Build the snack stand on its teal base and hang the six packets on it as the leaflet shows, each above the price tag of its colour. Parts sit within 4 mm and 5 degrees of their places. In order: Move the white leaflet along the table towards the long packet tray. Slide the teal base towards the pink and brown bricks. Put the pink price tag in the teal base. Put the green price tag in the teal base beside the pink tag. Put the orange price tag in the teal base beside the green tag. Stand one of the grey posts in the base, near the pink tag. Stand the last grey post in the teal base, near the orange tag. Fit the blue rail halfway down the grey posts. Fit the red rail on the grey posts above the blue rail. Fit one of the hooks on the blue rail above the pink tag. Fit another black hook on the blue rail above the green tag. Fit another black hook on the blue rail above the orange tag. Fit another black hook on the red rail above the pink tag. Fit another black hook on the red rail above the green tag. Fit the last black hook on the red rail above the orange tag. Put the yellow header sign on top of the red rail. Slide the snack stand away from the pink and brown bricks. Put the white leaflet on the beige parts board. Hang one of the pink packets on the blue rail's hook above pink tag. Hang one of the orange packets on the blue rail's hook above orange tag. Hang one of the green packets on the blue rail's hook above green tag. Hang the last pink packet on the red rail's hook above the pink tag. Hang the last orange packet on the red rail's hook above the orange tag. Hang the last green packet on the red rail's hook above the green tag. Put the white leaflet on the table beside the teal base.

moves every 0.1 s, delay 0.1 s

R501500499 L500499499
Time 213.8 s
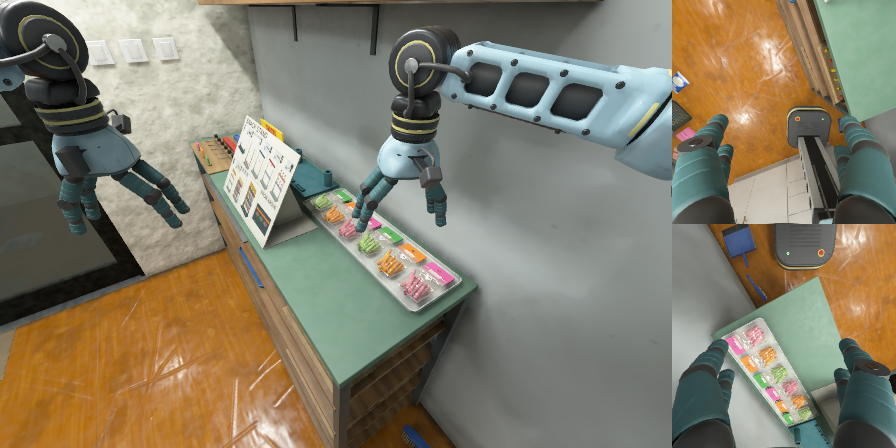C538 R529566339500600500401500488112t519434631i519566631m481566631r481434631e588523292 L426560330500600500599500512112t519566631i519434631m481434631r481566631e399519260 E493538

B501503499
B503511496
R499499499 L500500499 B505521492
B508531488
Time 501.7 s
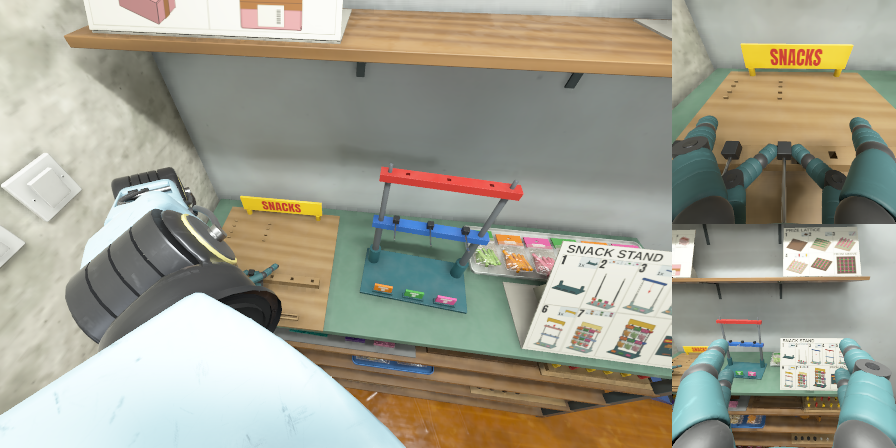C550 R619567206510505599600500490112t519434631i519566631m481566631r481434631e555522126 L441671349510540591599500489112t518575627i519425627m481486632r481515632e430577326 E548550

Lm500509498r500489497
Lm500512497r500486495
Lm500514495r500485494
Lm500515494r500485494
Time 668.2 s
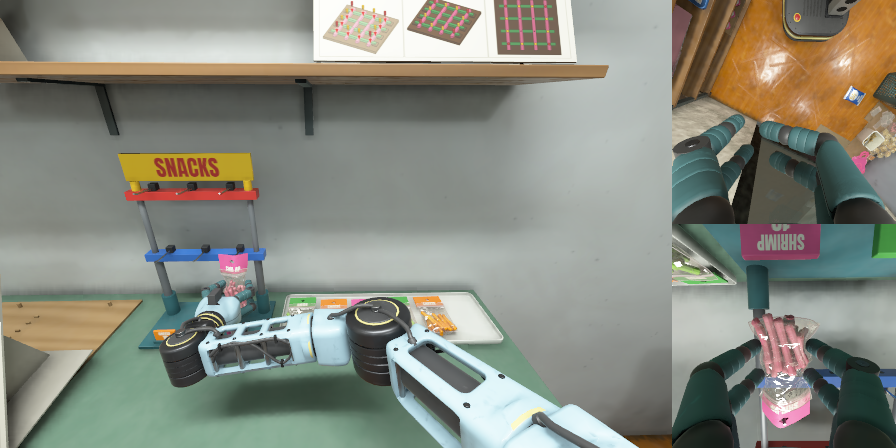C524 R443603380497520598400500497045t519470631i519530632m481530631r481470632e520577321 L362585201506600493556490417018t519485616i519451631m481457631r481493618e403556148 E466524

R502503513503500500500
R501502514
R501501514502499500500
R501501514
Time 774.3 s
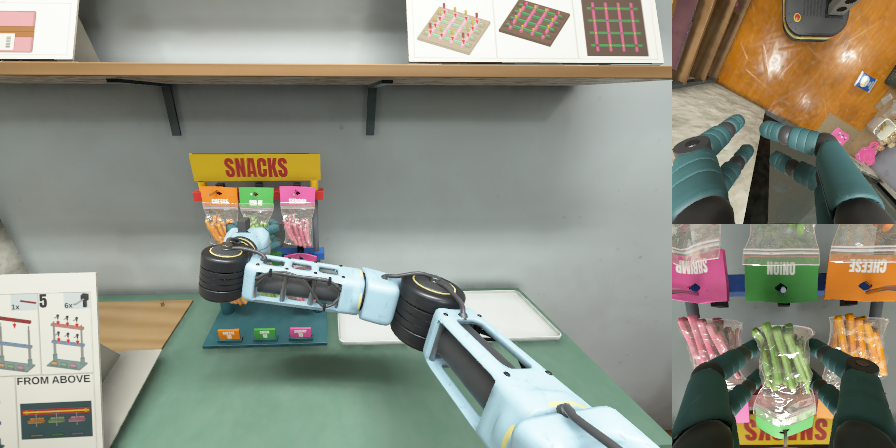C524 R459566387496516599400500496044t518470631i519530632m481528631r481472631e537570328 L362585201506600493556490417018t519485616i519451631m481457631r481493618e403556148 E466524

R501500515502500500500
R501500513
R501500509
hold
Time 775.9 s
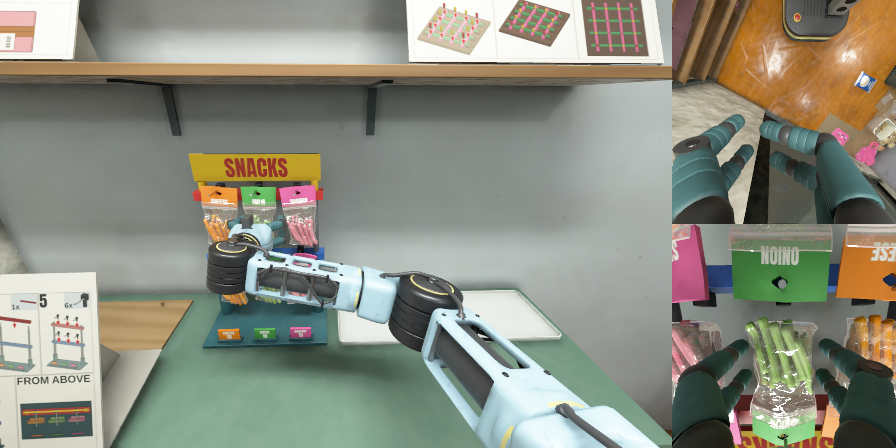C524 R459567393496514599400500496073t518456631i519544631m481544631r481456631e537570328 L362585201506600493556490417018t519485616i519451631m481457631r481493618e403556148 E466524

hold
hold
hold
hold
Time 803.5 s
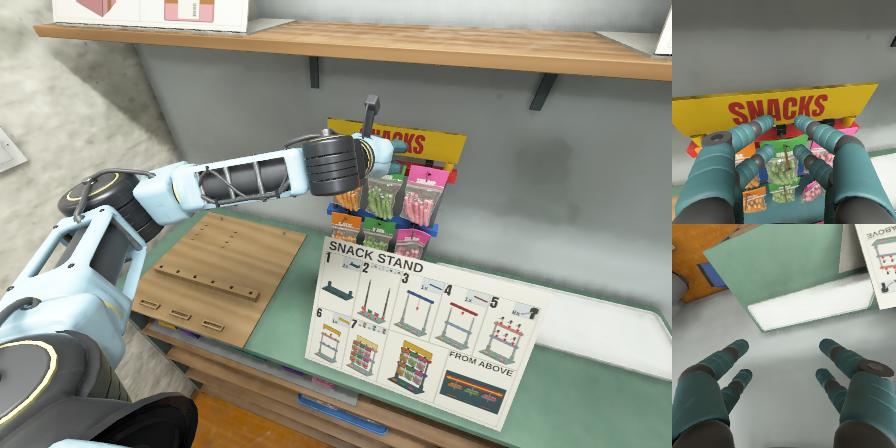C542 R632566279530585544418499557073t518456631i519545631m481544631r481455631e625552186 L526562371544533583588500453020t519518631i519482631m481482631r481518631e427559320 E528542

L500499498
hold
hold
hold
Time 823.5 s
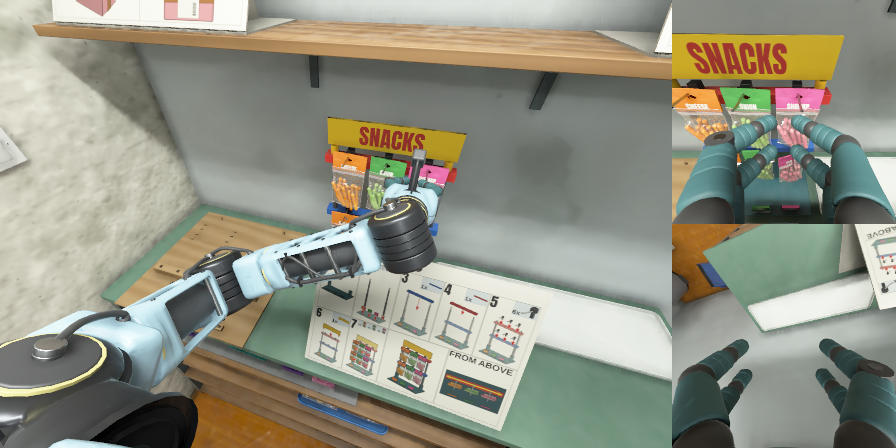C542 R632566279530585544418499557073t518456631i519545631m481544631r481455631e625552187 L538575355529534589595500469014t519515631i519485631m481485631r481515631e456592314 E528542

hold
L499499499
hold
hold
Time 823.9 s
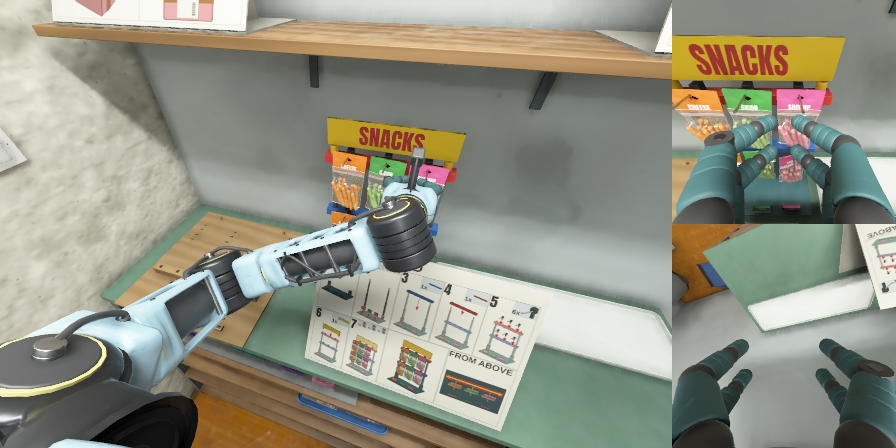C542 R632566279530585544418499557073t518456631i519545631m481544631r481455631e625552187 L538574355529534590595500470014t519515631i519485631m481485631r481515631e455592314 E528542

L488491504
L478482509
L471476512
L469475512e480489506
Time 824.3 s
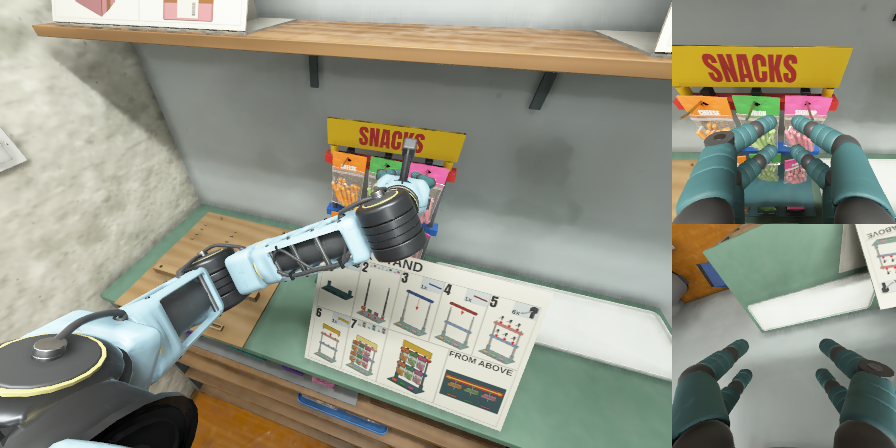C542 R632566279530585544418499557073t518456631i519545631m481544631r481455631e624552187 L534570357529534589595500469014t519515631i519485631m481485631r481515631e453591315 E528542

L471477511e481489505
L476480510e484490504
L484487506
hold
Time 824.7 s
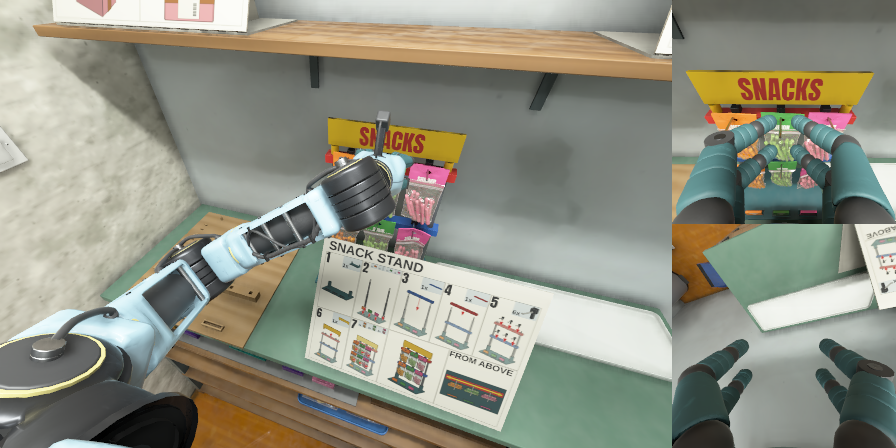C542 R632566279530585544418499557073t518456631i519545631m481544631r481455631e625552186 L525563361529534589595500469014t519515631i519485631m481485631r481515631e447588316 E528542

L497498500
hold
hold
hold
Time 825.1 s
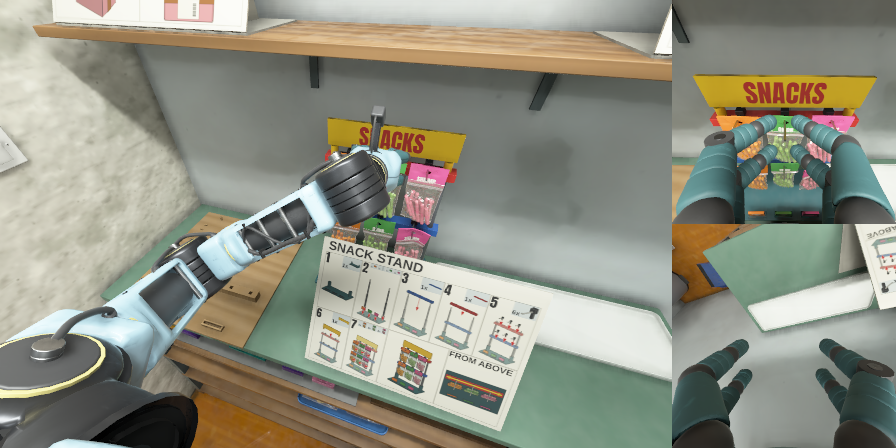C542 R632566279530585544418499557073t518456631i519545631m481544631r481455631e625552186 L524562362529534589595500470014t519515631i519485631m481485631r481515631e445587317 E528542

L497503493503498499500t500512500i500488500m500488500r500512500
L495507487505495499500t500523500i500477500m500477500r500523500
L494511481506493498500
L494512479507493498500
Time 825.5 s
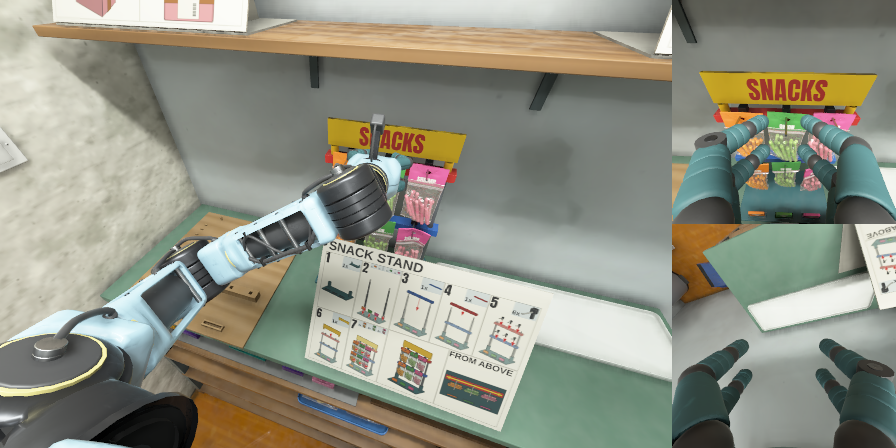C542 R632566279530585544418499557073t518456631i519545631m481544631r481455631e625552186 L523564359526531592596500473041t519529631i519472631m481472631r481528632e445588316 E528542

L494512479507493498500
L494512479507492498500m500497500e506518489
L494511481507492498500e509523484
L494510483506493499500e509523483
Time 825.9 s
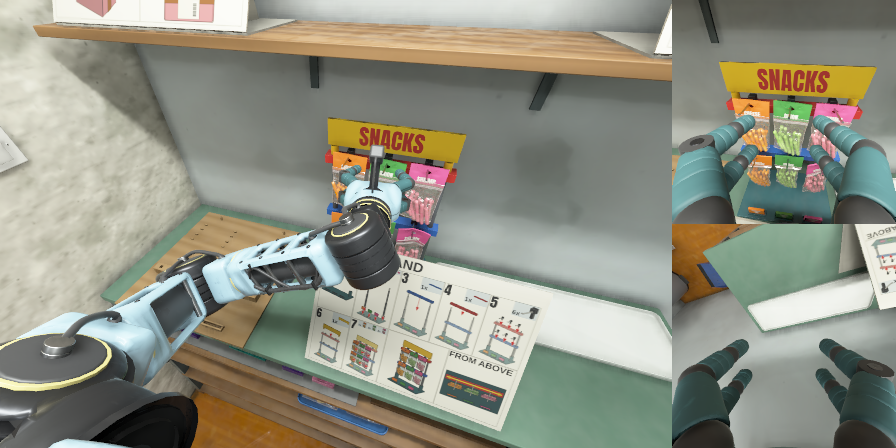C542 R632566279530585544418499557073t518456631i519545631m481544631r481455631e625552187 L521568352518522596598500482059t519538631i519462631m481462631r481537631e446593313 E528542

L496506488e506515488
L497503494
hold
hold
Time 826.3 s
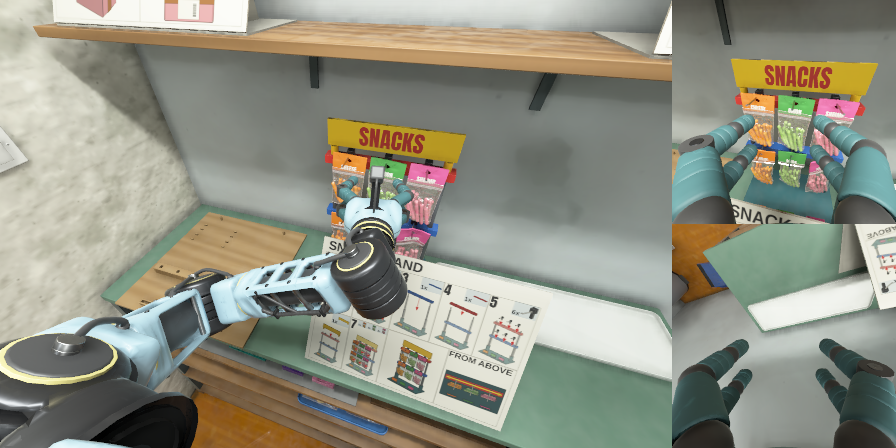C542 R632566279530585544418499557073t518456631i519545631m481544631r481455631e625552187 L520570348513517598599500486060t519538631i519462631m481462631r481538631e448599309 E528542

hold
hold
hold
hold
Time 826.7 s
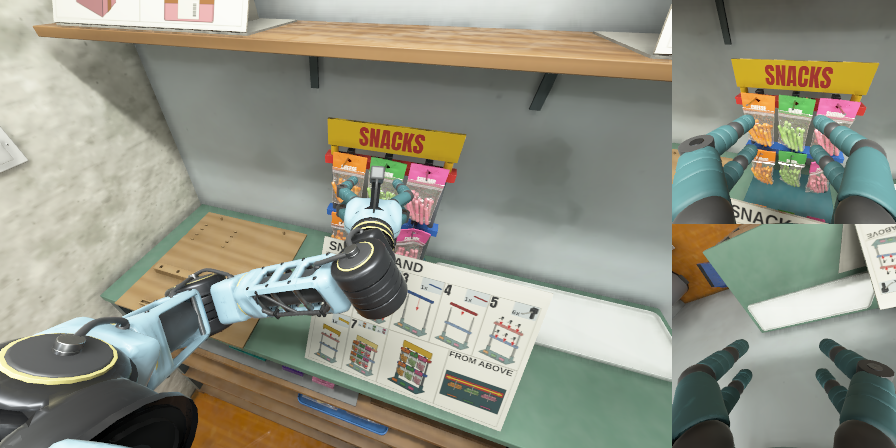C542 R632566279530585544418499557073t518456631i519545631m481544631r481455631e625552187 L520570348513518598599500487060t519538631i519462631m481462631r481538631e448599308 E528542

hold
hold
hold
hold
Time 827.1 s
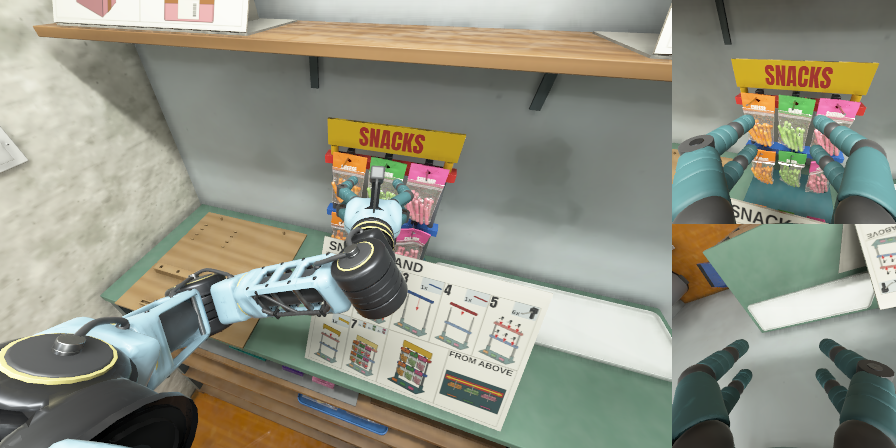C542 R632566279530585544418499557073t518456631i519545631m481544631r481455631e625552187 L520570348513518598599500487060t519538631i519462631m481462631r481538631e448599308 E528542

hold
hold
hold
hold
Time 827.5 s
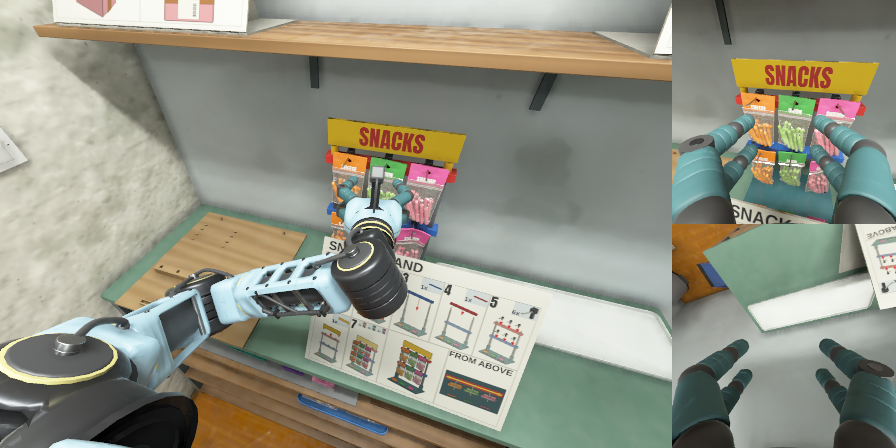C542 R632566279530585544418499557073t518456631i519545631m481544631r481455631e625552187 L520570348513518598599500487060t519538631i519462631m481462631r481538631e448599308 E528542

hold
hold
hold
hold
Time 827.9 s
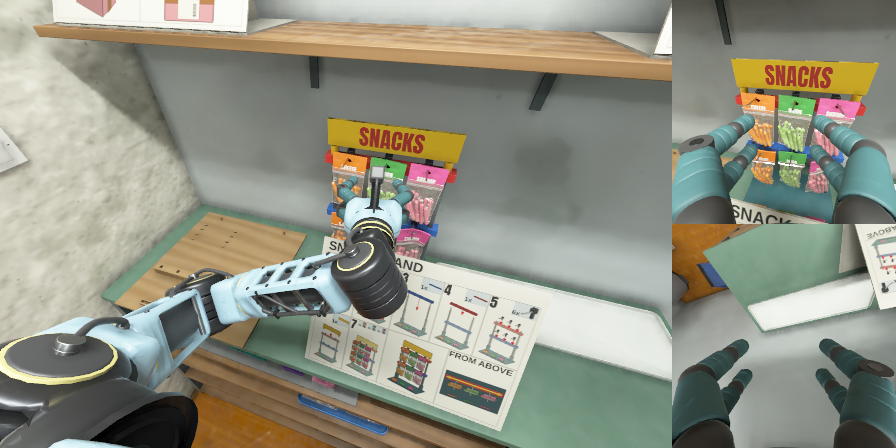C542 R632566279530585544418499557073t518456631i519545631m481544631r481455631e625552187 L520570348513518598599500487060t519538631i519462631m481462631r481538631e448599308 E528542

hold
hold
hold
hold
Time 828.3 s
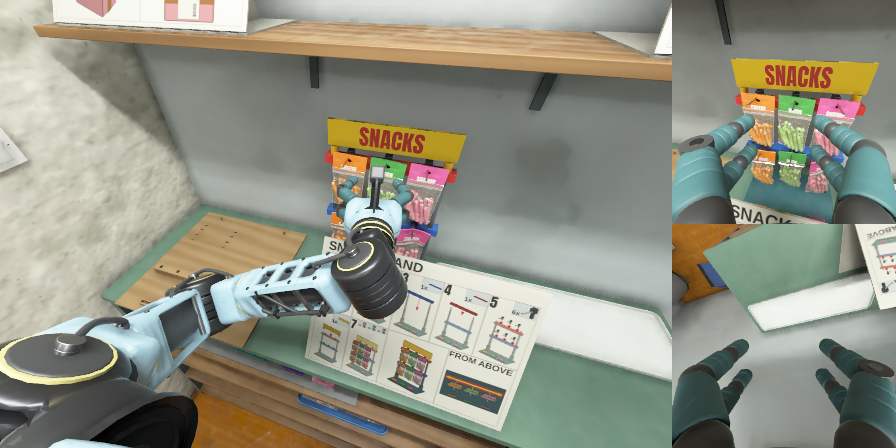C542 R632566279530585544418499557073t518456631i519545631m481544631r481455631e625552187 L520570348513518598599500487060t519538631i519462631m481462631r481538631e448599308 E528542

hold
hold
hold
hold
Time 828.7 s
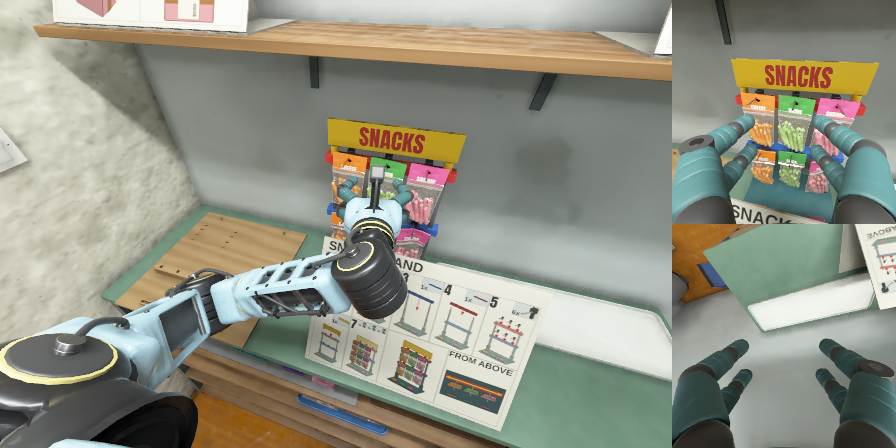C542 R632566279530585544418499557073t518456631i519545631m481544631r481455631e625552187 L520570348513518598599500487060t519538631i519462631m481462631r481538631e448599308 E528542

hold
hold
hold
hold
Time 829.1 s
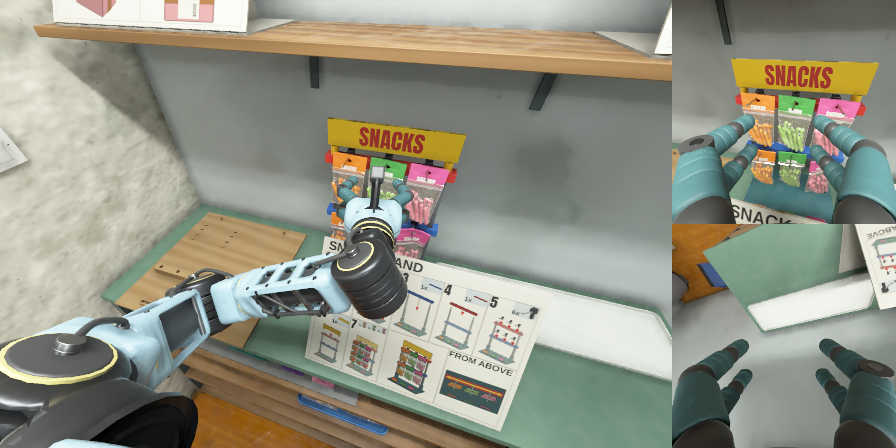C542 R632566279530585544418499557073t518456631i519545631m481544631r481455631e625552187 L520570348513518598599500487060t519538631i519462631m481462631r481538631e448599308 E528542

hold
hold
hold
hold
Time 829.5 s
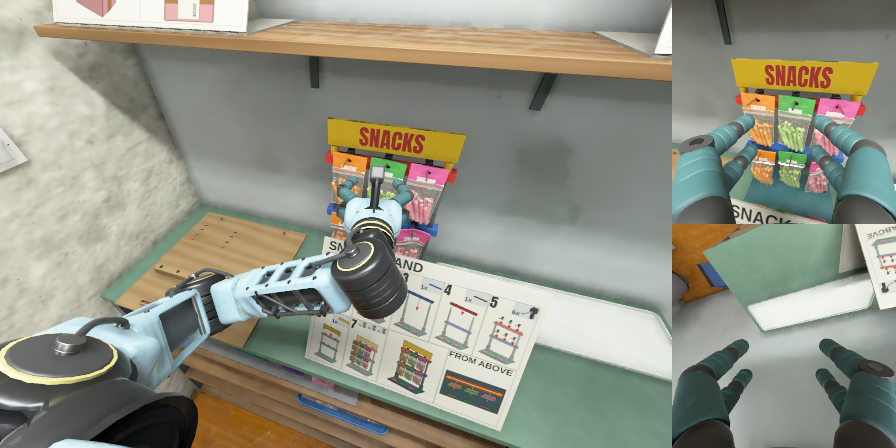C542 R632566279530585544418499557073t518456631i519545631m481544631r481455631e625552187 L520570348513518598599500487060t519538631i519462631m481462631r481538631e448599308 E528542

hold
hold
hold
hold
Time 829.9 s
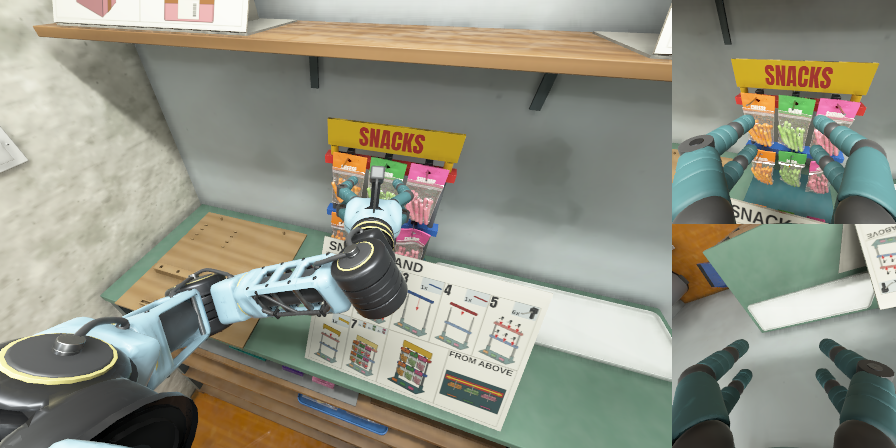C542 R632566279530585544418499557073t518456631i519545631m481544631r481455631e625552187 L520570348513518598599500487060t519538631i519462631m481462631r481538631e448599308 E528542

hold
hold
hold
hold
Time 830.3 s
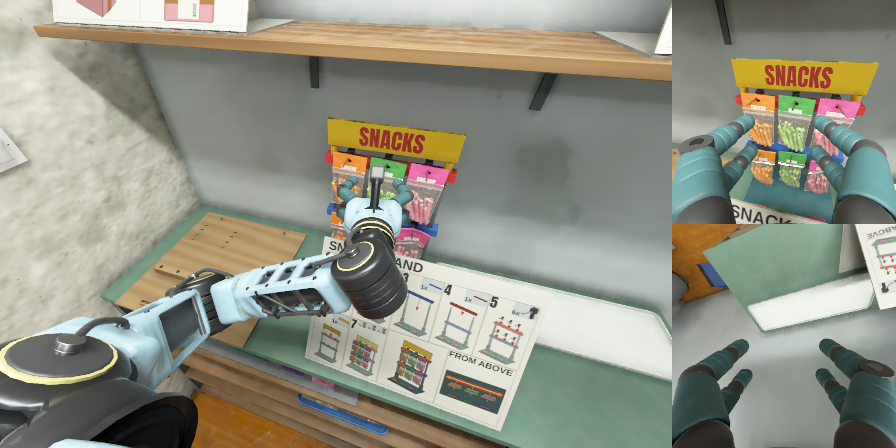C542 R632566279530585544418499557073t518456631i519545631m481544631r481455631e625552187 L520570348513518598599500487060t519538631i519462631m481462631r481538631e448599308 E528542

hold
hold
hold
hold
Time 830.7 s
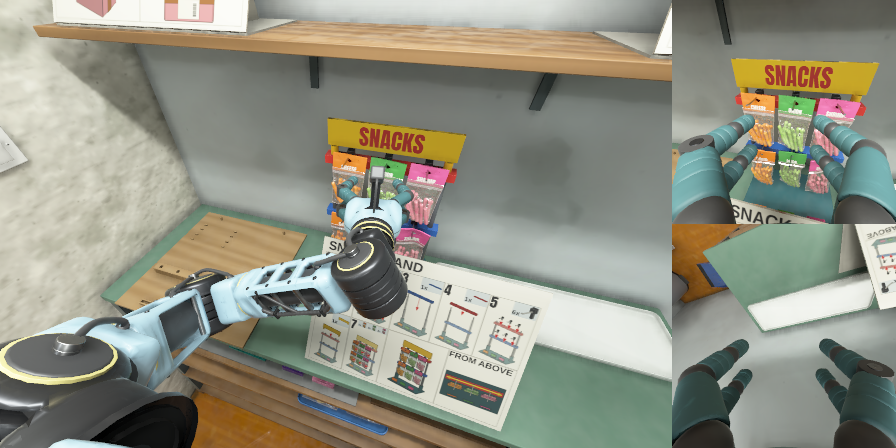C542 R632566279530585544418499557073t518456631i519545631m481544631r481455631e625552187 L520570348513518598599500487060t519538631i519462631m481462631r481538631e448599308 E528542

hold
hold
hold
hold
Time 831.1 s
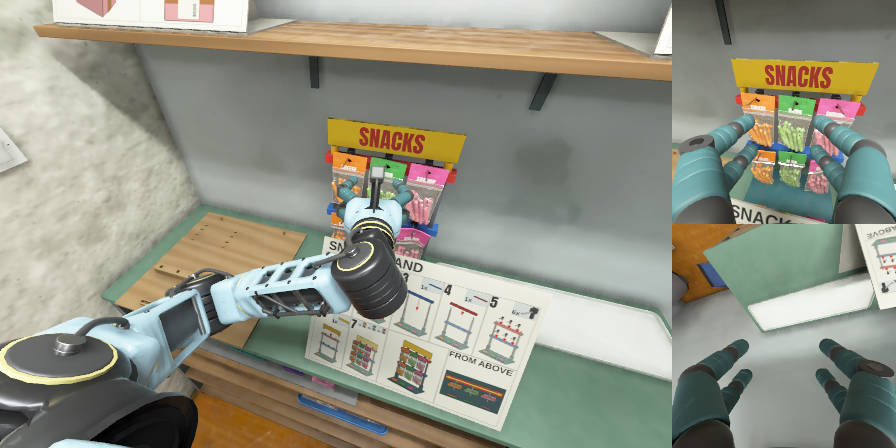C542 R632566279530585544418499557073t518456631i519545631m481544631r481455631e625552187 L520570348513518598599500487060t519538631i519462631m481462631r481538631e448599308 E528542

done
